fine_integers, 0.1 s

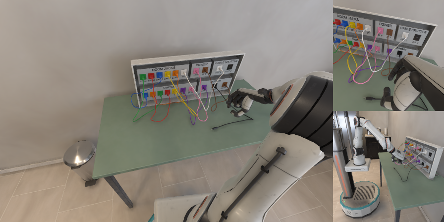R 539 -258 123, 2 43 -90, 100 -2 1, 12, tips 25 43 155, 25 91 157, 9 62 105, -14 57 94, -30 55 84. Base. Camera 23 147 660, 71 -7 -70, -10 -100 0
53865,-25804,12350,-19933,-19688,-4625,1247,2474,4267,15478,2477,9081,15690,891,6208,10530,-1396,5697,9355,-2993,5535,8435,0,0,0

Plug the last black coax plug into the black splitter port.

52334,-24461,8648,-18359,-20284,-4649,1231,2494,4335,15467,2484,9001,15658,882,6242,10505,-1406,5747,9325,-2948,5527,8426,20,6,1
